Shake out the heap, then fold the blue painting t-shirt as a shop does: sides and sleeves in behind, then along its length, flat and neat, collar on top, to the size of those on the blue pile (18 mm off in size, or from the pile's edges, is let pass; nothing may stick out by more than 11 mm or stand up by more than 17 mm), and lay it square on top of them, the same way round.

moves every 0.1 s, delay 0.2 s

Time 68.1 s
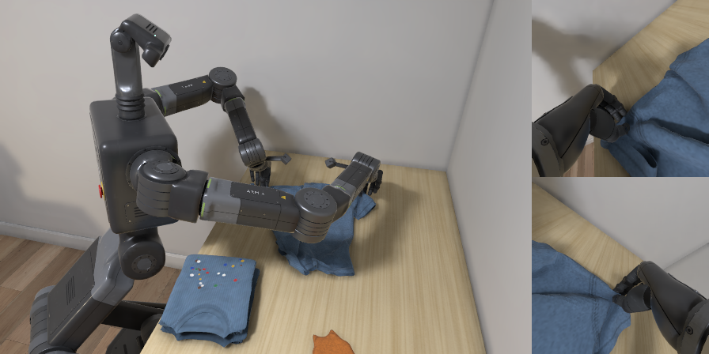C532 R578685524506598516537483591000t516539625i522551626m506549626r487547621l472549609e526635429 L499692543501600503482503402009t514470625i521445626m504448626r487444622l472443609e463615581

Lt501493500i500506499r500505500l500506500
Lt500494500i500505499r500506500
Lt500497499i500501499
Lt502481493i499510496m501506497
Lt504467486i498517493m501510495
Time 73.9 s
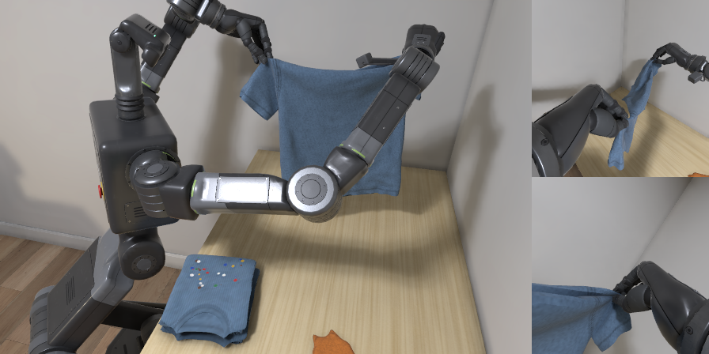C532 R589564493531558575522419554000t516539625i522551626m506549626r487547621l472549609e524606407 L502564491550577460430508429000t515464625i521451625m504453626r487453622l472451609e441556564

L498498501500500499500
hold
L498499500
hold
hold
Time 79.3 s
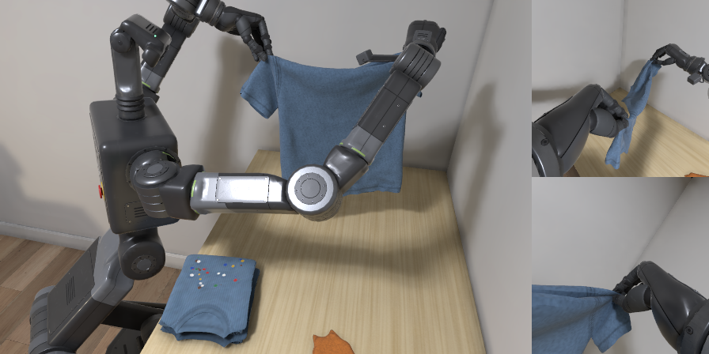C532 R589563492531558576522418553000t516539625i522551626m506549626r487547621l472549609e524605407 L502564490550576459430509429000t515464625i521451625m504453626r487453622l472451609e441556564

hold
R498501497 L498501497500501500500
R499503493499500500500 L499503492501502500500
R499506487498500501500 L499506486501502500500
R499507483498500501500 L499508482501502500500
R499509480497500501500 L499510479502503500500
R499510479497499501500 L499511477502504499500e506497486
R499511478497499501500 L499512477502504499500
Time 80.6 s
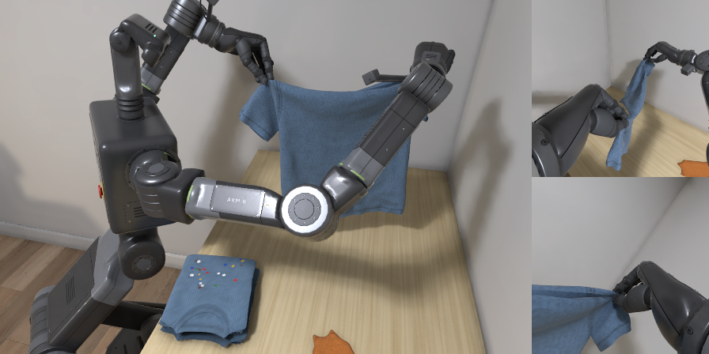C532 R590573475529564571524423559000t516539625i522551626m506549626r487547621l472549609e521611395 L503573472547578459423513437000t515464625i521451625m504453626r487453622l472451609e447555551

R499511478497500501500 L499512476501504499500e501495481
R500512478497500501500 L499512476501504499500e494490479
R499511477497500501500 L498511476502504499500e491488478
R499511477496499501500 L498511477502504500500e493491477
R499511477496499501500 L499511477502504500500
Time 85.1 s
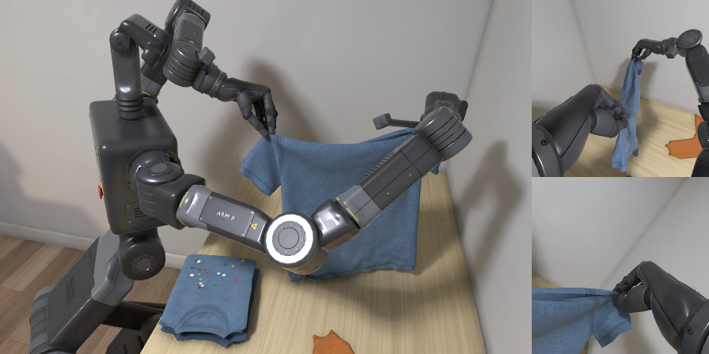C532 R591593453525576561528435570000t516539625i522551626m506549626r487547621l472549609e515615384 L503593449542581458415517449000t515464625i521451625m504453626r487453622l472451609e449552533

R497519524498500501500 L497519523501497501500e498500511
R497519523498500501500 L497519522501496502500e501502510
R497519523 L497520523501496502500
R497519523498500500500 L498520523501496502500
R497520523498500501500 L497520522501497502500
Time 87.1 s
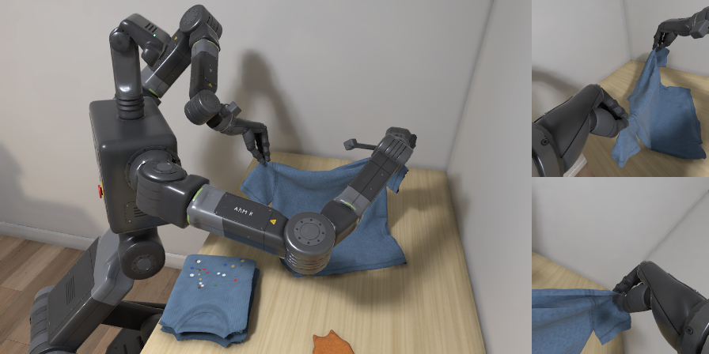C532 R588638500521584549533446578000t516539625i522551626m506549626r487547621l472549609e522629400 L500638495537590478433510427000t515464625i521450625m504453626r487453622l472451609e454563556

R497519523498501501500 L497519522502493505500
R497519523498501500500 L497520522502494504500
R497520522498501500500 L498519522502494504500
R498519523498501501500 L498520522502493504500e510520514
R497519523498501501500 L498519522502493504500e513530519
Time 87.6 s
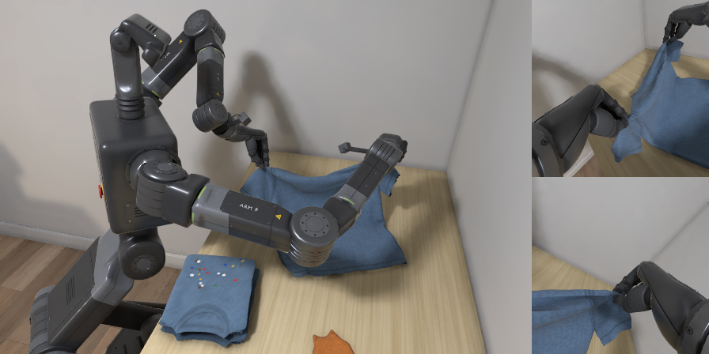C532 R587647510520586547534449579000t516539625i522551626m506549626r487547621l472549609e524631406 L500648505532593484440507421000t515464625i521450625m504453626r487453622l472451609e456566558

R497519524498500500500 L498520523502493504500
R497519524498500500500e503502520 L498519523502493504500
R497518523499501500500 L497518522501494504500e503519515
R497517522 L497518522501494505500e503525521
R497519523500502500500 L498519524501493506500e501522520
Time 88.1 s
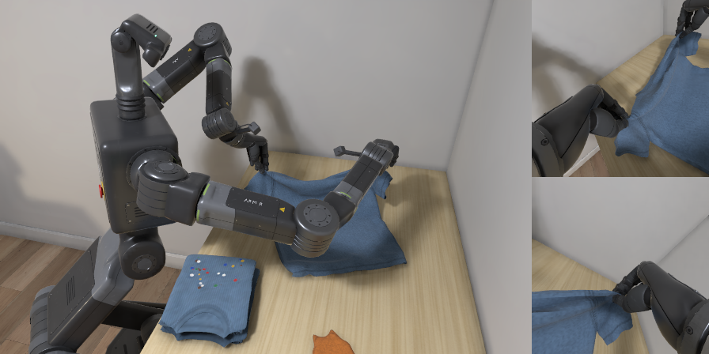C532 R586658522520588543535453581000t516539625i522551626m506549626r487547621l472549609e525634416 L499658517527596491449506414000t515464625i521450625m504453626r487453622l472451609e460576566

R497519524 L499519524502493506500
R497518524 L498518524501494505500
R497518524501501499500 L497517523501494505500
R497517524501502499500 L498518524501493505500
R496518524 L498518524501493505500
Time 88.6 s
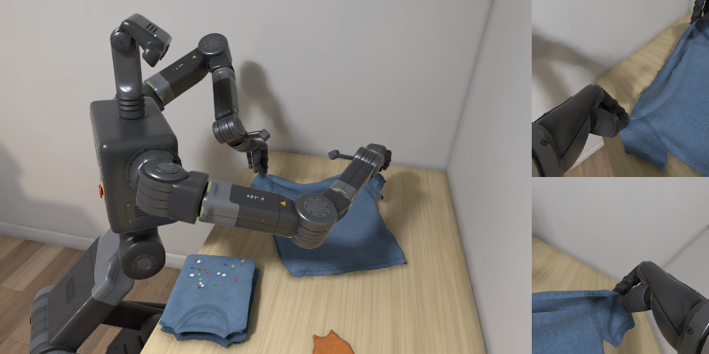C532 R586668533520588543537452580000t516539625i522551626m506549626r487547621l472549609e525637426 L498668529518598495458503409000t515464625i521450625m504453626r487453622l472451609e460586574

R497517524501502499500 L498518524501494505500
R497517524 L498517524501494506500
R497517524500502499500 L498517524502494506500
R497517524 L498517524502493506500e498508508
R497516523501502500500 L499516522501494505500e498507507
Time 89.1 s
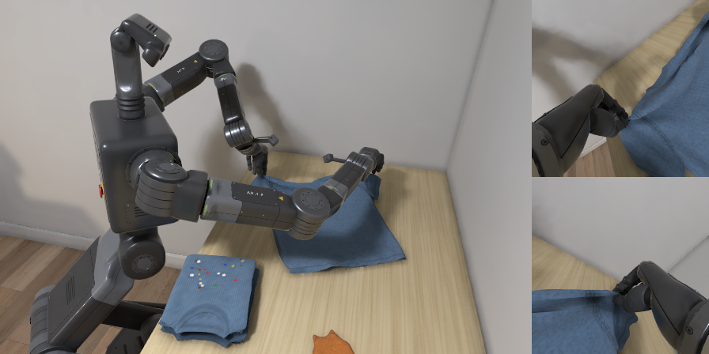C532 R585678546522587544539451578000t516539625i522551626m506549626r487547621l472549609e523642439 L497678541508600498469500405000t515464625i521450625m504453626r487453622l472451609e458592580

R498514520 L499514520501495504500
R498510515 L498511516501496503500
R498506511 L498507511501497502500
R498503505500501499500 L499503505
hold
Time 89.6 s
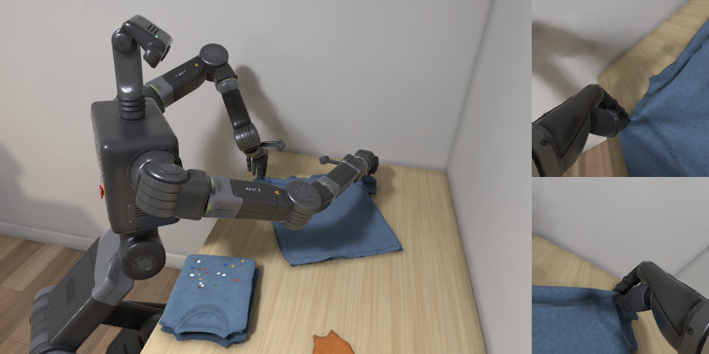C532 R584685557523587544540450577000t516539625i522551626m506549626r487547621l472549609e519646453 L496686552500600500478500402000t515464625i521450625m504453626r487453622l472451609e457597584

hold
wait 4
L500499499
hold
L500499498
hold
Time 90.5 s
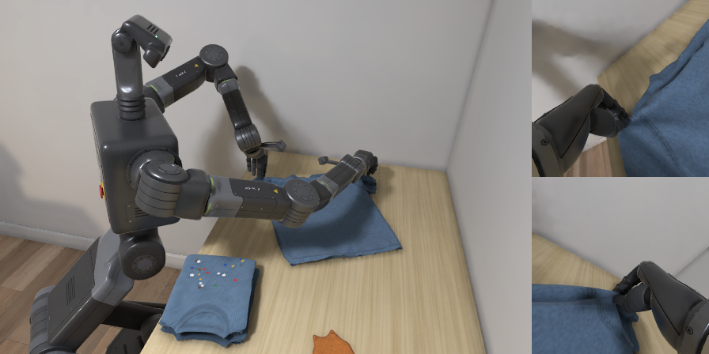C532 R584686557524587544541450576000t516539625i522551626m506549626r487547621l472549609e519646454 L497686552500600500478500402000t515464625i521450625m504453626r487453622l472451609e457597584

hold
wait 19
R499502499498500501500 L500502501500497500500
R499505500497499502500 L500506502499493501500
R498507502496499503500 L500509502499492501500
R498507502496500503500 L500509502500492500500
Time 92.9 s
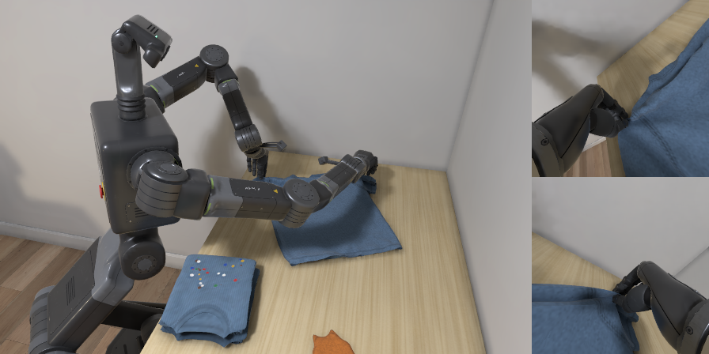C532 R584686557524587543541451577000t516539625i522551626m506549626r487547621l472549609e519646454 L497686552500600500479500402000t515464625i521450625m504453626r487453622l472451609e457597583

R498503501e495495511 L499505501
R499500499e497496506 L499501500500498500500
hold
hold
hold
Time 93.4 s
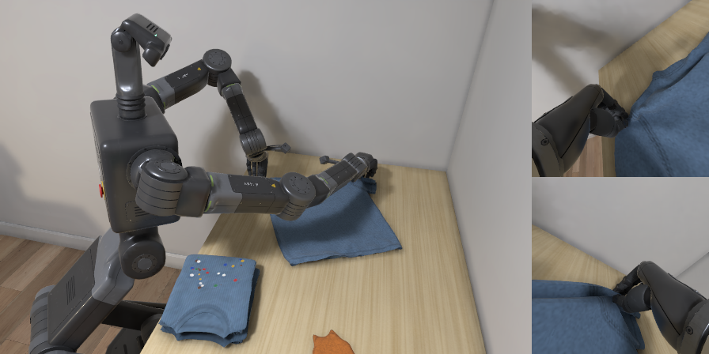C532 R584689558520590539542456579000t516539625i522551626m506549626r487547621l472549609e517644459 L497690553500600500490500401000t515464625i521450625m504453626r487453622l472451609e459600583

hold
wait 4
Rt503528486i498486493m499494495r499506501l498505501 Lt504472487i499513494m500503496r499495501l499495501
Rt500503497i499507500m498512500r499518502l498513501 Lt502495496i500492500m500485501r500487501l498487501
Rt499482500i499519500m498520499r500524501l500525500 Lt500514500i500480500m500473502r499478500l500475500
Rt499477501i498520500m499524500r500516500 Lt499522501i498478500m501479500r500479499l501482500
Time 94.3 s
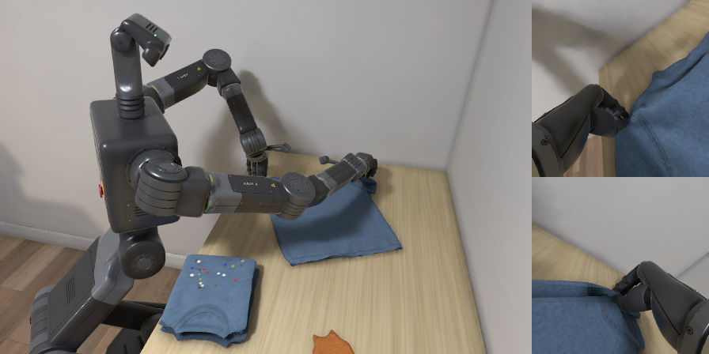C532 R584689558520590539542456579000t516540624i524551626m505551626r487551622l471552610e517644459 L497690553499600500490500401000t516462624i524450626m504452625r487450622l471448610e459600583

Rt500479501i498517499m500514499r501509499 Li498482499m501486498r501487499l501491499
Rt500492500i499507499r501505499l501505499 Lt500508501i499492500m500495499r501494499l501495499
Rt500495500 Lt500502500i499498500m500498500
hold
Rt500495500r500501500 Li500501500
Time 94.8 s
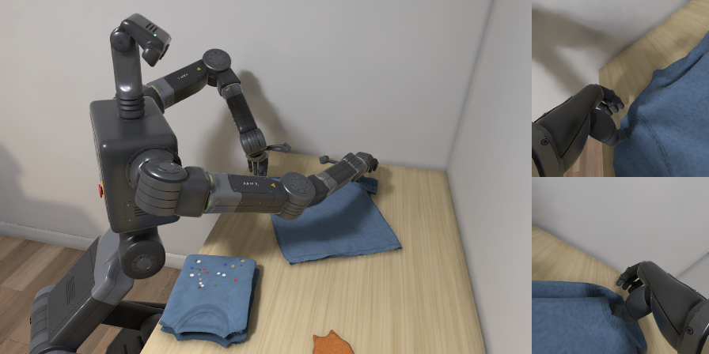C532 R584689558520590539542456579037t515521624i521574625m504574625r488574622l472576609e517644459 L497690553499600500490500401041t515481625i521425625m504425625r487426621l472425609e459600583

Rt500495501
hold
Rt500495501
hold
hold
Rt500494501
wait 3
R498498499 L500496500500501500500
R498494499501500500500t500494501 L500492501500502500500
R498489500502500499500 L500487502500503500500
R498484501503500498500 L500484502500504499500
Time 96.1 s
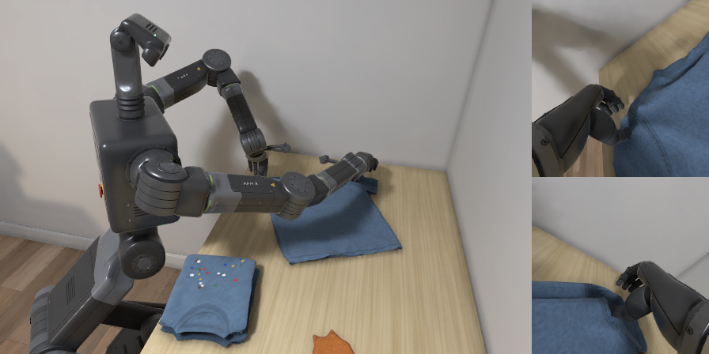C532 R584689558520590539542456579039t515520624i521574625m504574625r488574622l472577609e517644459 L497689553499600500489499401040t515481624i521426625m504425625r487426621l472424609e459600583

R497480501503500498500t500502499 L501481502500504499500
R497478500503500498500t500504499 L501479502501505500500
R496477500t500504499 L501479500501506500500
R496476499502501499500 L501480499501507499500e492485501
R495476498500503500500 L501481499501508499500
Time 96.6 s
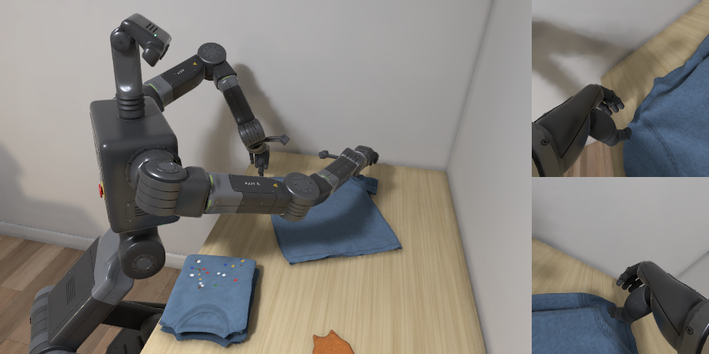C532 R584682559522588542541452577042t515517625i521574625m504574625r488574622l472577609e519642455 L498682554500600500483500402040t515481624i521426625m504425625r487426621l472424609e455595585

R494476497499503501500t500501500 L501481499502509499500
R493475495498503501500 L502482498503509499500
R493475493498504502500 L502482497503509499500
R492474491498504502500e507485487 L503483496503510499500
R491474489498504502500 L503483496502510499500
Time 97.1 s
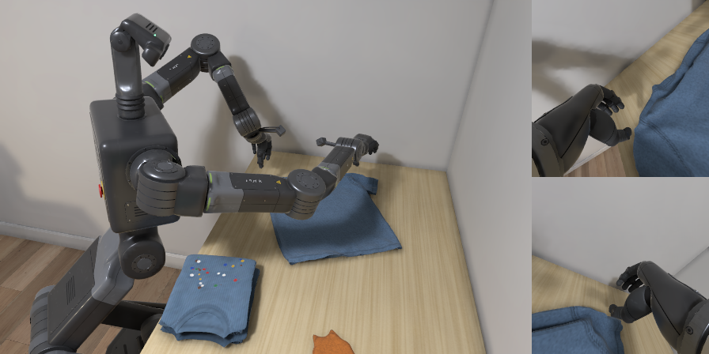C532 R581669557524588540545453576040t515519624i521574625m504574625r488574622l472577609e523635449 L499671554502600503467504406040t515481624i521426625m504425625r487426621l472424609e451587586

R491476488498503501500 L503485496502509499500
R491478489498503501500 L502486496502508499500
R492482490498502501500 L502490496502506499500
R493487492498502501500 L501492497502505500500
R496492495 L500495498501503500500
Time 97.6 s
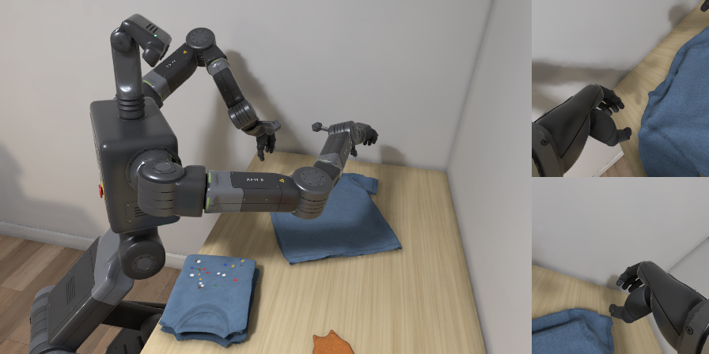C532 R578658552525590536551457574039t515519624i521574625m504574625r488574622l472577609e526629442 L501664552504600507453508412040t515481624i521426625m504425625r487426621l472424609e448583586

hold
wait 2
R499499500
hold
R500499500
hold
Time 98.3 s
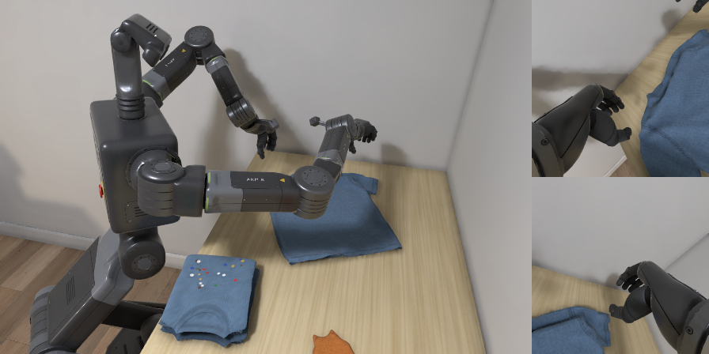C532 R577655550524591534552458574039t515519624i521574625m504574625r488574622l472577609e526629441 L501663552504600507450509414040t515481624i521426625m504425625r487426621l472424609e448582586

R499499500
R499499500
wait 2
B501501496
B506502484
B513504465
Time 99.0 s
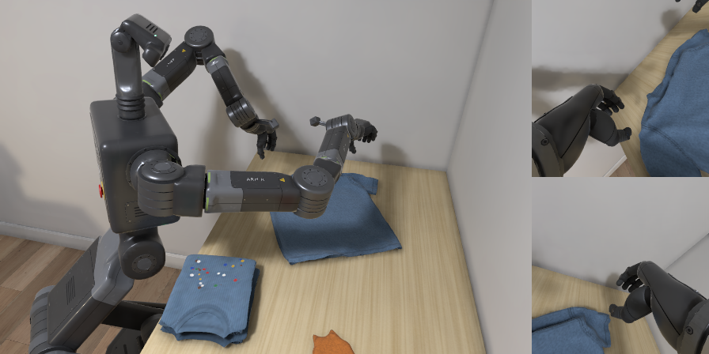C532 R577655551524591534552458574039t515519624i521574625m504574625r488574622l472577609e526629441 L501663552504600507450509414040t515481624i521426625m504425625r487426621l472424609e448582586

B520506448
B524508438
L501500500 B525508436
B523507441
B518506453
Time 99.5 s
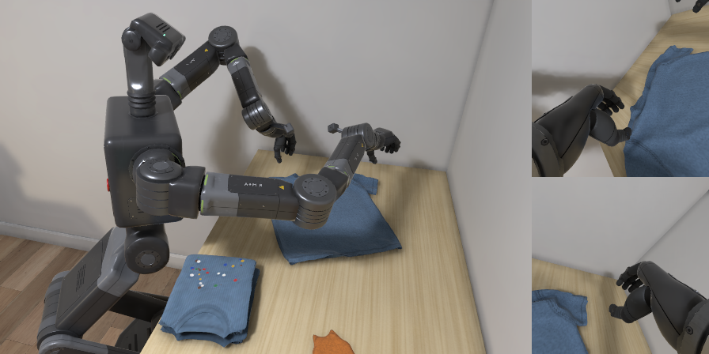C532 R596656527530591529565458564039t515519624i521574625m504574625r488574622l472577609e526629429 L522663542505600506435508424040t515481624i521426625m504425625r487426621l472424609e474583585

B511504472
hold
hold
hold
hold
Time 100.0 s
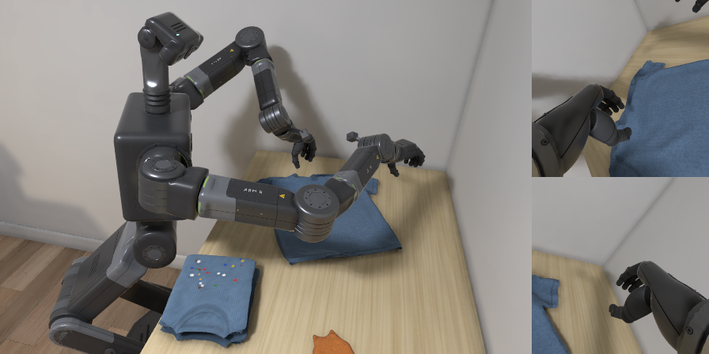C532 R603655514533591527570458558039t515519624i521574625m504574625r488574622l472577609e525629422 L531663535506600506429509431040t515481624i521426625m504425625r487426621l472424609e488582582

hold
L501500500
hold
hold
R497499494499502501500 L502500503500497500500
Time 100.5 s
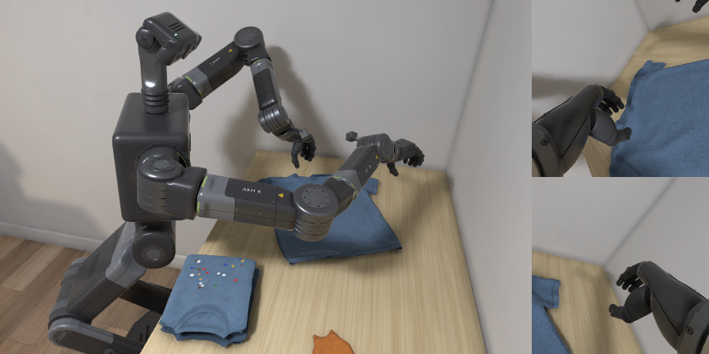C532 R603656514532591527570458558039t515519624i521574625m504574625r488574622l472577609e525629423 L531663536506600506429509430040t515481624i521426625m504425625r487426621l472424609e488583582

R496501488498505503500 L507501507500494500500
R495502481498508506500 L512502512499491500500
R493503476497509508500 L516503516499489500500
R492504471496511509500 L519504520499486501500
R491504468495512510500 L521505521499484501500
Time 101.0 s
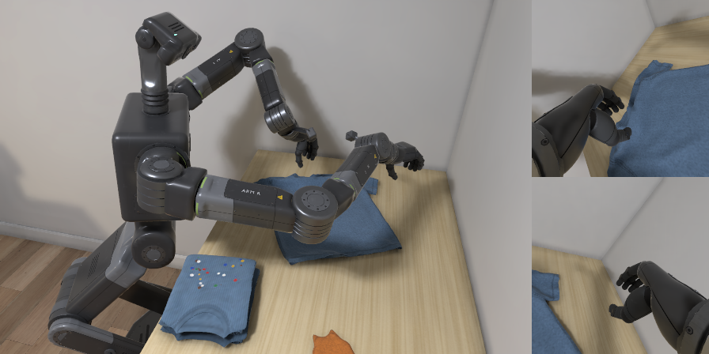C532 R601657507528594521578465552039t515520624i521574625m504574625r488574622l472577609e525628419 L535664540505600506437508423040t515481624i521426625m504425625r487426621l472424609e489585583

R491505466495513511500 L522504521499484500500
R491505466495513511500e498492487 L522505522499484500500e506507496
R491505467495513511500e498492489 L521504522499484500500
R492504467495513510500e498493490 L521504521499484500500
R492505470495512510500e498495491 L520504520499485500500
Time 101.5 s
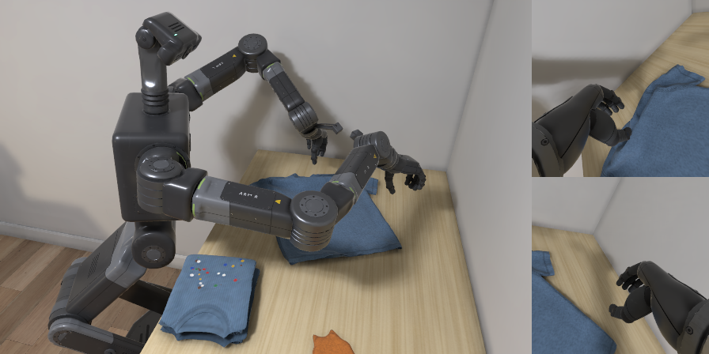C532 R597660490514599508593484534039t515520624i521574625m504574625r488574622l472577609e524625411 L547667551502600505461505408040t515481624i521426625m504425625r487426621l472424609e491589582

R493505472496511509500 L518503518499487500500
R494503478497509507500 L514503514500490500500
R495501484498506505500 L509501510500493500500
R497500491498503503500 L504500506500496500500
R498499497
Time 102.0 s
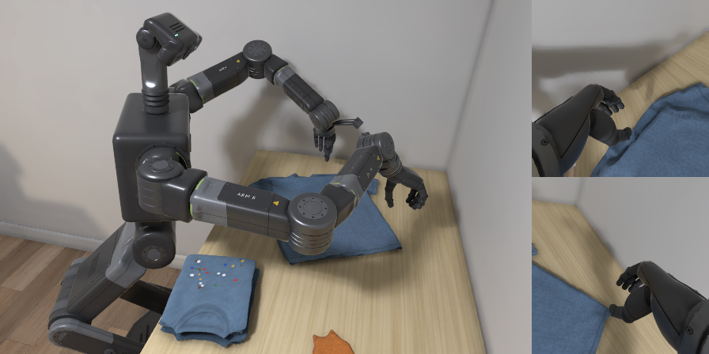C532 R594662478502600501598498519039t515520624i521574625m504574625r488574622l472577609e523624407 L555669559501600504480504402040t515481624i521426625m504425625r487426621l472424609e494593581

hold
hold
hold
R501503498500500499500t500504500i500496500m500496500r500496500l500496500 L501502501500499500500t500495500i500504500m500505500r500504500l500504500
R502507496 L502505503500498500500t501491499i500505499m500502499
R503513494i500499500m500500501 L504509505500497500500t500499500i500502500m500501500r500501500l500501500
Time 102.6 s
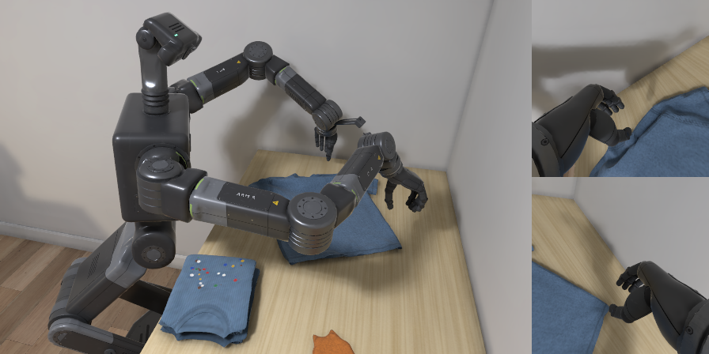C532 R593663476500600500598500517039t515520624i521574625m504574625r488574622l472577609e523623407 L556669560501600504482504402040t515481624i521426625m504425625r487426621l472424609e494594580

R504516493500500499500t501515497i500494499m500497499 L505512506500496499500t500496500i500503500m500502500r500501500l500501500
R505521492t500503500i500499500m500499500 L505516507500495500500t501485496i500509498m500505499
R505523493501500498500t501510498i500494499m500496499 L505517507500495500500t500499500i500501500m499500500
R504524493t499493502i500502501m500500501 L504518506500495500500t499505501i500497501m500500501
R503524494t499493501 L504518505500495499500t499509502m500499501
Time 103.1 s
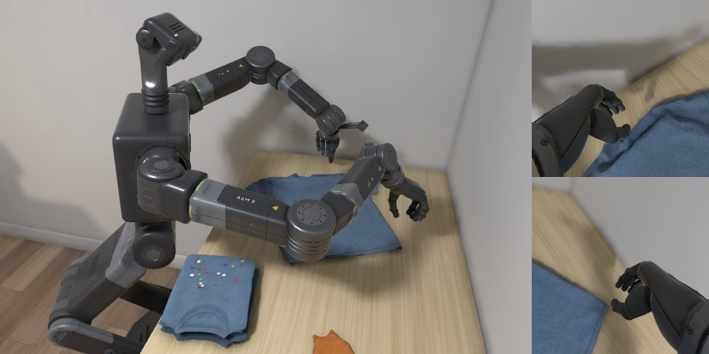C532 R595670473501600500598499517023t516531623i521568625m504570625r488571621l472573609e522627406 L558674562500600504488504401024t516471623i521433625m504431625r488430621l472427609e496598579

R501523496500500499500e498509500 L502518503500495499500e506512492
R500523498500500498500t500497500e498509500 L501518502500496500500
R499522498e498509501 L501517501500497500500
R499521498 L500516501500497500500
R499516500 L500512501
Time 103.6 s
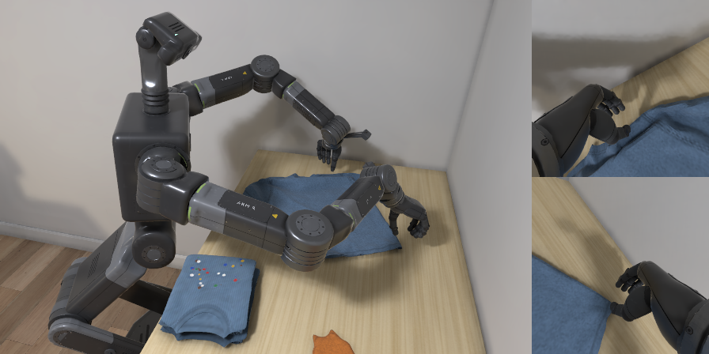C532 R597682471503600501598497517031t515524624i521570626m504569626r488571621l472573609e521633404 L560684564500600504497504400030t515476624i521431626m504430625r488430621l472428609e499604576

R499511500 L499509500
R499505500 L499504500
R499501500 L499500500
hold
hold
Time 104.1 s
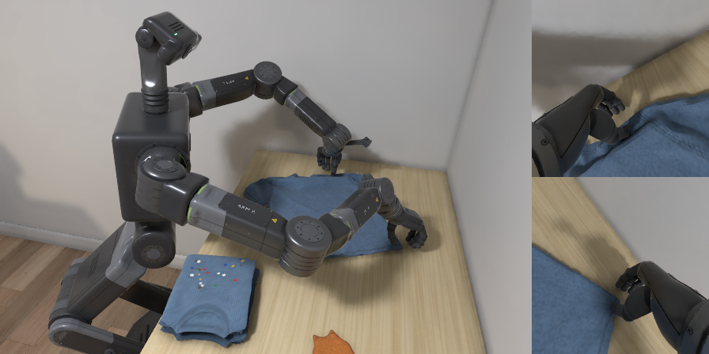C532 R597690470504600501598496517031t515524624i521570626m504569626r488571621l472573609e520636405 L561690565500600504499504400030t515476624i521431626m504430625r488430621l472428609e500608575

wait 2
R499500500 L499500500
R499501500 L499501500
R499502500 L499502500
R499502500 L499502501
R499502500 L499502501
R499502500 L499502500
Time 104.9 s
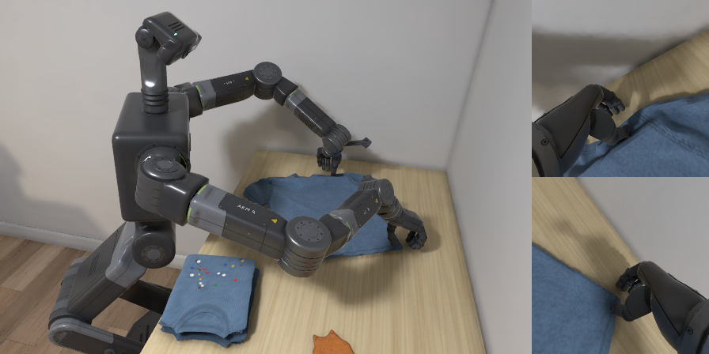C532 R598691470504600501598496517031t515524624i521570626m504569626r488571621l472573609e520637405 L561691565500600504499504400030t515476624i521431626m504430625r488430621l472428609e500609575

R499503500 L499502500
L499503500
L499503500500499500500
Lt500501501
L499502501
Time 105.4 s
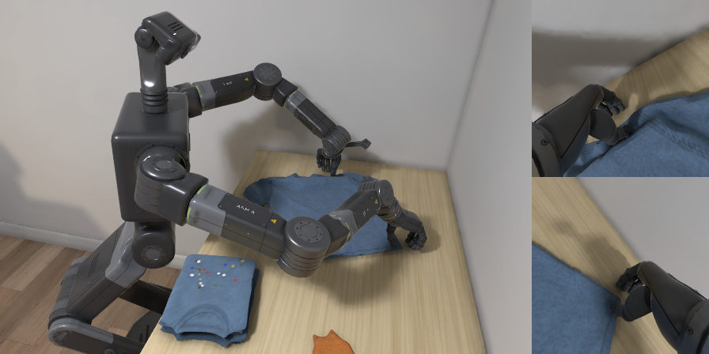C532 R597692470504600501598496517031t515524624i521570626m504569626r488571621l472573609e520637405 L561692565500600504499504400030t515475624i521431626m504430625r488430621l472428609e500610575

L499502501t501502501
hold
Lt501502500
hold
Rt500504500i500494500m500495500r500495500l500495500 Lt500495500i500506500m500505500r500504500l500505500
R498503500 Lt500496500
R497502500t500504500i500494500m500494500r500495500l500495500 Lt500496500i500507500m500505500r500504500l501506500
R497502499t501504500i500494500m500494500r500495500l500495500 L499501501t501495500i500506500m500505500r500504500l501506500
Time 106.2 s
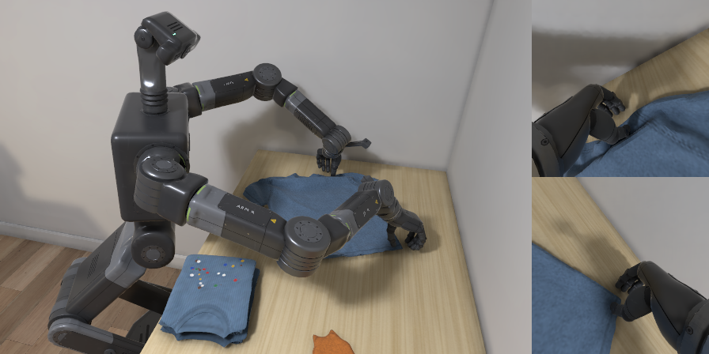C532 R597692470504600501598496517027t515525624i521567626m504567626r488568622l472570609e520637405 L561692564500600503500503400026t514474624i521434626m504433625r488432621l472431609e500610575

R497502499t501504500i500494500m500494500r500495500l500495500 Li500506500m500505500r500504500l500506500
R496502499t500504500i500494499m500494499r500495500l500494500 Lt501495500i500507500m500505500r500504500l500505500
Rt500504500i500494500m500494500r500495500l500494500 Lt500495500i500507500m500505500r500504500l500506500
R497502500t500504500i500495500m500495500r500495500l501494500 Lt500495500i500507500m500505500r500504500l500506500
R496502500t500504500i500495500m500495500r500495500l501494500 Lt500495500i500507499m500506500r500504500l500506500
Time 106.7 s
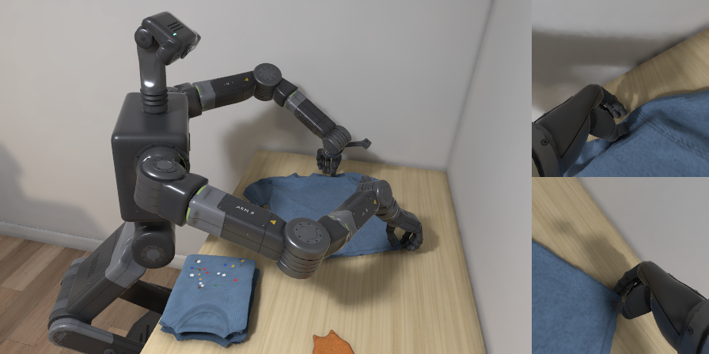C532 R596692470504600501598496517012t515530624i521557625m504557625r488560622l472562609e519637405 L561692564500600503500503400012t515469625i521444626m504441626r488438621l472439609e501610575

R496503499t500505500i500494499m500494499r500495500l500494500 Lt500494500i500507498m500506500r500504500l500506500
R497503499t501505500i500494499m500494500r500495500l500495500 Lt500494500m500506500r500504500l500506500
Rt501505500i500495499m500495500r500495500l500494500 L499502501t500494499m500506499r500504500
Rt500506500r500495500 Lt500493499m500505499r500504500
Rt500505500r500496500 Lt500492499r500504500
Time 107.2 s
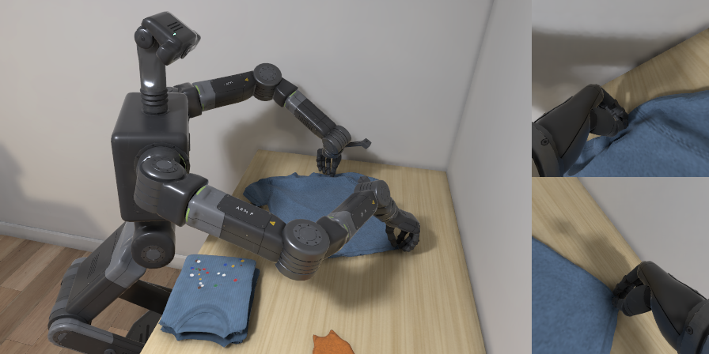C532 R595692470504600501598496517000t515535625i522550625m504549626r488552622l472553610e519638404 L561692564500600503500503400000t515463625i521452625m504449626r487445621l472449610e501610575

Rt502516495i498491497m501494498 Lr500504500
Rt503530487i497484493m501491495 Lt501492499r500505500
Rt505540479i497478489m501488493 Lt501490497m500503499
Lt503477490i498511495m501507496
Rt506535480 Lt505465481i497519491m501510494
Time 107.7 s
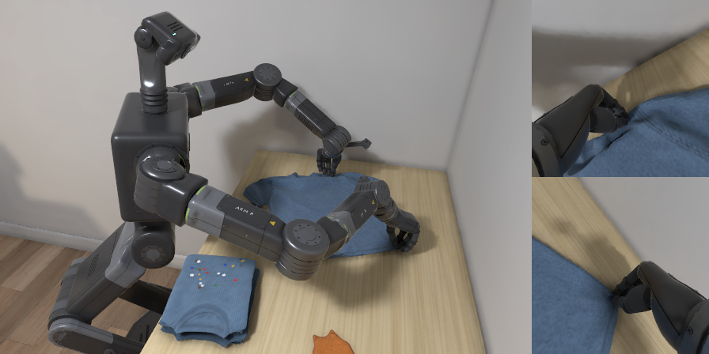C532 R595692470504600501598496517000t514540624i522548625m504547626r488547622l472549609e519638404 L561692564500600503500503400000t514460626i521450625m504452626r487451621l472451610e501610574

Lt506464479i498522489m501510494
hold
hold
Rm501489494 L499497501t506468481
Rt506535481 L499495502499501500500
L501491503499502500500
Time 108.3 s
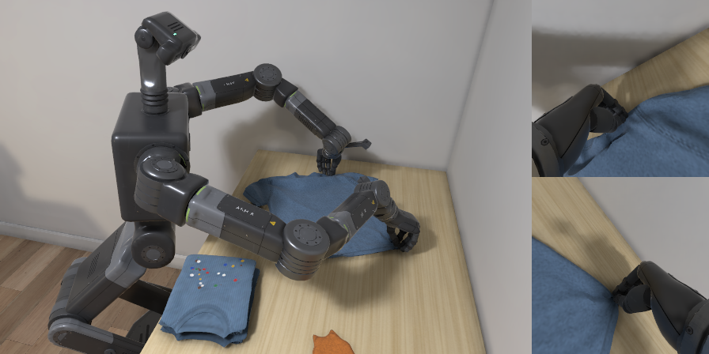C532 R595692470504600501598496517000t514541624i521547625m504547625r488547622l472549609e519638404 L561692565500600504500504400000t514453623i521449626m504454625r487453621l472451610e501610575

L502489504499502500500
Rt507531482 L503490504498502500500l500501500
L503493505498503500500
L504496506499504500500
L505498506499504500500t501503501i500501499m500496500r500496500l500496500
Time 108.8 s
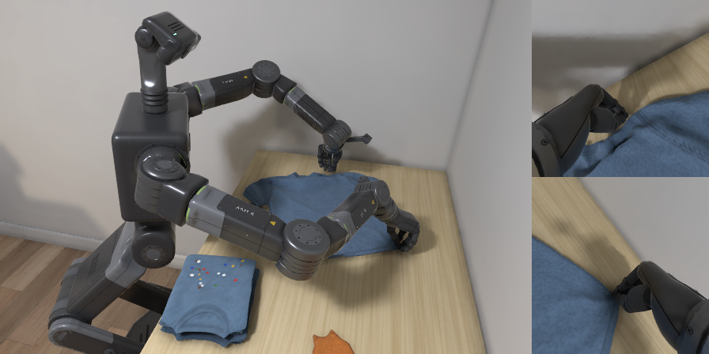C532 R595692470504600501598496517000t513544622i521547624m503547626r488547622l472549609e519638404 L562689566500600501497501400000t514453623i521449626m504454625r487453621l472451610e499608577

L506500506500504500500
L507502505500503500500t502494498i499506497m500499499
L505503503500503500500t503477489i498516493m501505497
L504502502t503480491i498514494m501504498
Lt501491496i498508497m500502499
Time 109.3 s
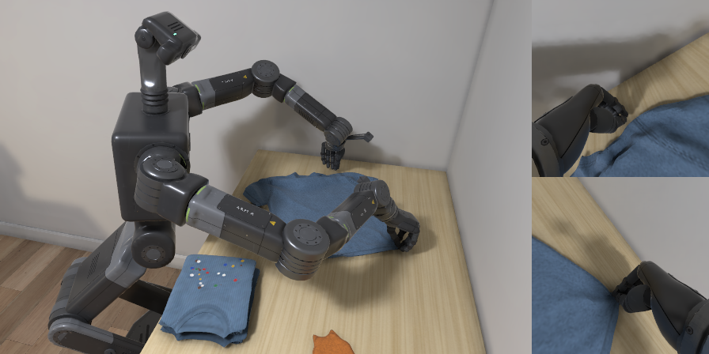C532 R595692470504600501598496517000t513544622i521547624m503547626r488547622l472549609e519638404 L565689569500600500490500400000t515453623i523448626m504451624r487449621l472447610e499609578

Lt500502500i497503500m499499501
Lt500503500i499503499
Li499503499
hold
L500499499t500503500i501500500m499496501r500498501l500498500
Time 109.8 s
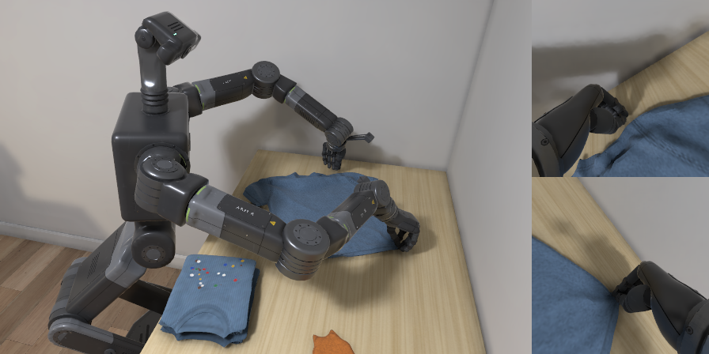C532 R595692470504600501598496517000t513544622i521547624m503547626r488547622l472549609e519638404 L566689570500600500489500401000t514455623i522448626m504451625r487449621l472447610e499609578

L501498498t499514501i501490501m499490501r500490501l499491501
L502497497501501499500t499526501i502476502m498474503r500480501l499481501
L503495496t500526501i499477500m500475501r500477500l500479500
L504494495502500499500i499484499m501484499r500485499l501486499
L504494494i498494498r500492499l502491499
L504495495502500500500t501502500i499499499l501495499
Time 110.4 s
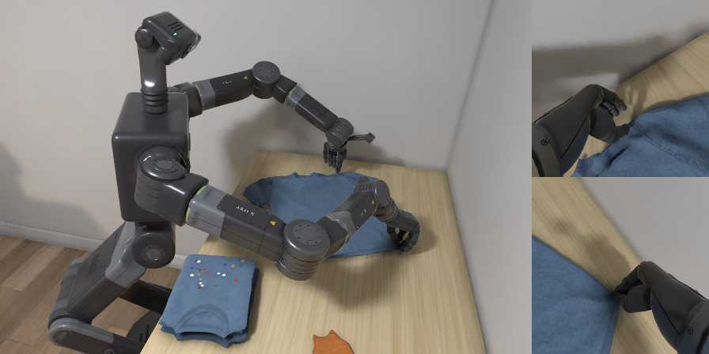C532 R595692470504600501598496517000t513544622i521547624m503547626r488547622l472549609e519638404 L567688569501600501489501401035t514478624i524427628m502428627r487430623l471429611e499609577

L503496496r500499500
L502497498
Lt500499501i499501500m501500500
hold
Lt500499500
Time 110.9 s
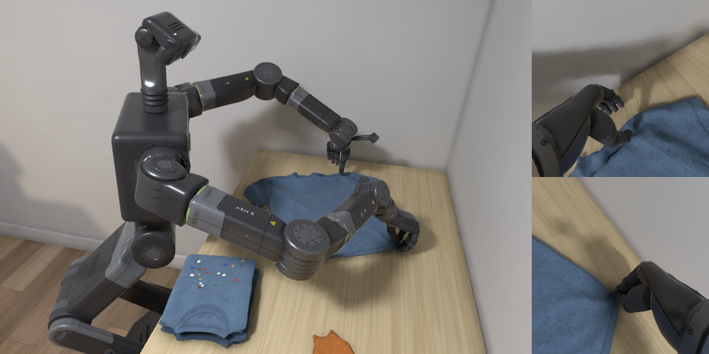C532 R595692470504600501598496517000t513544622i521547624m503547626r488547622l472549609e519638404 L569687566501600504489504401047t515485624i522422626m503423626r487422622l473420609e501609573

hold
hold
L499499500
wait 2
L501503499
L502507497
L502509496
L502507497500499500500
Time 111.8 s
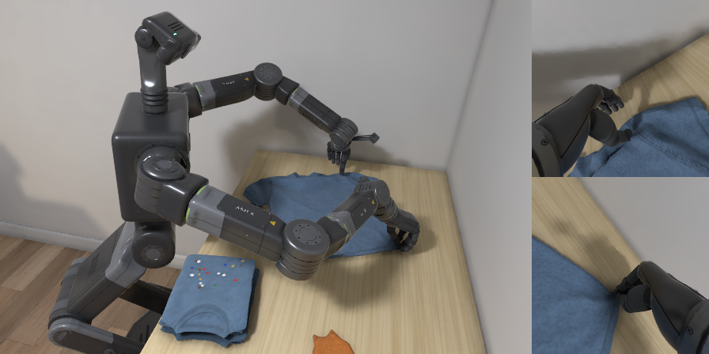C532 R595692470504600501598496517000t513544622i521547624m503547626r488547622l472549609e519638404 L569687566501600503489504401045t515483624i521423626m504423626r487422622l473420609e501609573

L501504499
L500502499
hold
hold
hold
hold
